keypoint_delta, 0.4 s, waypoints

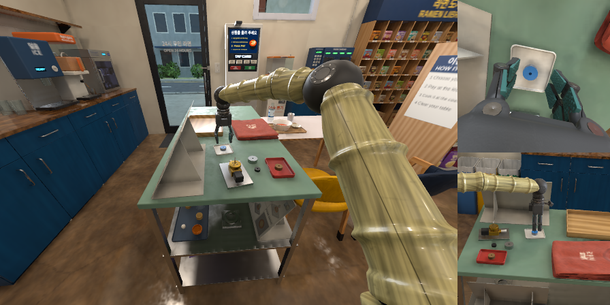R -28 374 772, 0 100 0, 99 0 15, 61. Camera 441, 0 51 86, 100 0 0

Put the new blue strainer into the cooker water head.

R498507495514499502488499498
